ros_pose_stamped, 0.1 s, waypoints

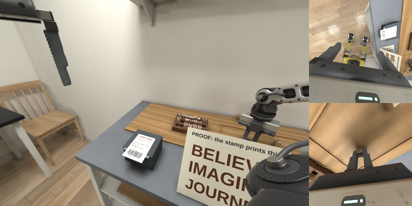R 142 -603 39, 0 0 -100, -100 -5 0, 17. L 341 5 356, 0 0 -100, 0 -100 0, 110. Base. Camera 112 -57 396, 71 -56 -43, -62 -78 0
right_pose: {position: {x: 0.1418, y: -0.6034, z: 0.0392}, orientation: {x: -0.723, y: 0.691, z: 0.000, w: 0.000}}
right_gripper: {position: 0.0170}
left_pose: {position: {x: 0.3413, y: 0.0052, z: 0.3563}, orientation: {x: 1.000, y: 0.000, z: 0.000, w: 0.000}}
left_gripper: {position: 0.1100}
base: {forward: 0.0000, left: 0.0000, turn_left: 0.000}

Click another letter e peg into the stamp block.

right_pose: {position: {x: 0.1418, y: -0.6034, z: 0.0412}, orientation: {x: -0.718, y: 0.696, z: 0.001, w: -0.001}}
right_gripper: {position: 0.0089}
left_pose: {position: {x: 0.3410, y: 0.0044, z: 0.3563}, orientation: {x: 1.000, y: 0.000, z: 0.000, w: 0.000}}
